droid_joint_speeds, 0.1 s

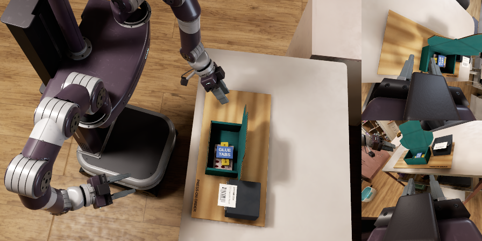R joints 89 51 20 115 -126 -64 6, 225 -350 194, 71 59 -38, 56 -81 -19, 40. L joints -18 9 70 96 0 -35 36, 434 62 157, 62 -21 -75, 16 -91 38, 40. Torso joints 754. Base. Camera 486 -623 1521, -12 37 -92, 95 30 0

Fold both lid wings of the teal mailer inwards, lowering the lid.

[-0.93, -0.05, -0.06, -0.12, 0.34, -0.04, 0.02, 0.57, -0.02, 0.04, 0.31, -0.06, 0.06, -0.78, -1.96, 0.57, 0.000, 0.000, 0.000, 0.00]
